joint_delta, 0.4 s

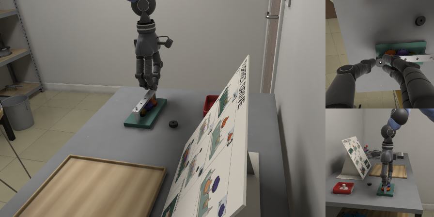R joints 129 4 -128 96 -52 34 -63, 762 85 904, 1 -1 -100, -45 -89 0, 15, tips 0 -21 177, 15 16 178, -15 18 178. Torso joints 504. Base. Camera 795 -805 1282, -1 88 -48, 100 -4 -8

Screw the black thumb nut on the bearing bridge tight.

R454528571490409467951486t500511496i500492497m500493497 B500500500
